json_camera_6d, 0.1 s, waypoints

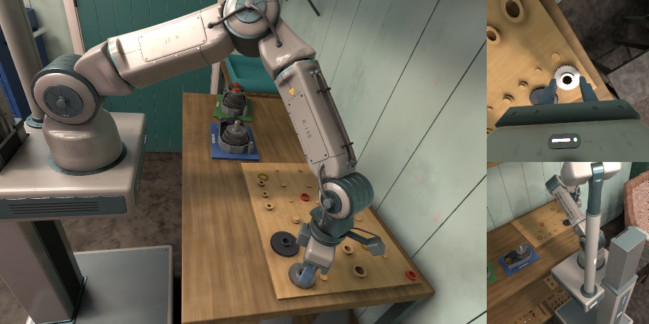R 140 233 587, -15 79 59, -36 52 -78, 45. Base. Camera 1341, 15 -79 -59
{"arm": {"position": [0.140, 0.233, 0.587], "rotation": [0.923, 0.326, -0.206, -0.356, 0.516, -0.779], "gripper": 0.045}, "base": [0.000, 0.000, 0.000]}

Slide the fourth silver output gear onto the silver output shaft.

{"arm": {"position": [0.139, 0.235, 0.589], "rotation": [0.927, 0.319, -0.196, -0.345, 0.524, -0.779], "gripper": 0.045}, "base": [0.000, 0.000, 0.000]}
